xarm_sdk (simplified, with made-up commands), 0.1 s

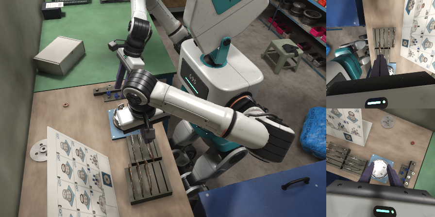R 415 -89 211, 35 3 -94, 7 -100 -1, 48. L 412 187 253, -11 -13 -99, 99 -5 -11, 1. Base. Camera 565 572 855, -31 -59 -74, -91 41 5
right.set_servo_cartesian([414.5, -89.0, 210.8, -179.4, -20.4, 3.8])
right.set_gripper_position(319)
left.set_servo_cartesian([412.4, 187.0, 252.6, -173.7, 7.7, 88.0])
left.set_gripper_position(7)
base.move(0.0, 0.0, 0.0)

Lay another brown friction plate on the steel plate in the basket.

right.set_servo_cartesian([425.2, -74.2, 218.6, -180.9, -27.7, 9.2])
left.set_servo_cartesian([449.7, 157.8, 249.4, -168.4, 13.0, 94.4])
left.set_gripper_position(1)
